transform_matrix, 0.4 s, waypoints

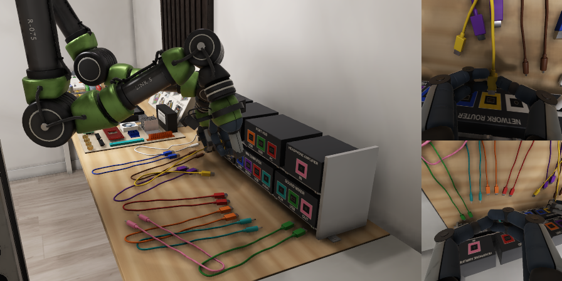R 416 -360 971, 20 24 -95, -5 97 24, 0, tips 0 -7 129, 12 3 130, -12 3 130. L 528 -14 832, 8 -7 -99, 3 100 -6, 9, tips 0 14 128, 12 -12 130, -12 -12 130. Base. Camera 48 -1055 1305, 40 85 -36, 91 -43 0
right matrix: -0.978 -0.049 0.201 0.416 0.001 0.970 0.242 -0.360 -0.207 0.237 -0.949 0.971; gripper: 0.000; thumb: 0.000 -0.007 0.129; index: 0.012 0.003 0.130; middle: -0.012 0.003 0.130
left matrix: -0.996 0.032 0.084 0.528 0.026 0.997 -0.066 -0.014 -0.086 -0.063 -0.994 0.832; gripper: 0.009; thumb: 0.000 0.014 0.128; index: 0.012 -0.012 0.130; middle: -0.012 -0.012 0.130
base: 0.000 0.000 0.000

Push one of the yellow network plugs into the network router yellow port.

right matrix: -0.978 -0.049 0.201 0.416 0.001 0.970 0.241 -0.360 -0.207 0.236 -0.949 0.971; thumb: 0.000 -0.006 0.129; middle: -0.012 0.003 0.131
left matrix: -0.996 0.032 0.087 0.530 0.026 0.998 -0.065 -0.014 -0.089 -0.062 -0.994 0.831; gripper: 0.000; thumb: 0.000 0.007 0.124; index: 0.012 -0.004 0.126; middle: -0.012 -0.004 0.126
